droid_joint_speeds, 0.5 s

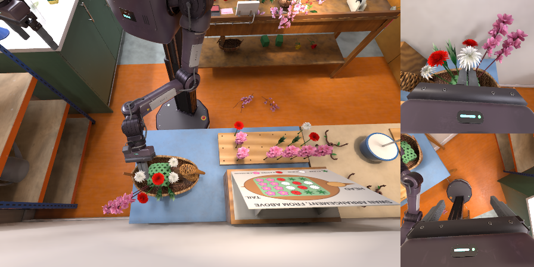R joints -17 146 48 112 -79 54 151, 402 -193 536, 0 0 -100, 0 -100 0, 110. L joints 18 1 -28 82 64 -47 -19, 639 225 202, 68 45 -57, 41 -89 -21, 2. Torso joints 921. Base. Camera 659 493 960, -34 -16 -92, -39 92 -2

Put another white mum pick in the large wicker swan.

[0.00, 0.01, 0.00, -0.01, 0.00, 0.00, 0.00, 0.00, -0.08, 0.01, 0.06, -0.11, -0.19, 0.12, 0.19, 1.00, 0.000, 0.000, 0.000, 0.000]
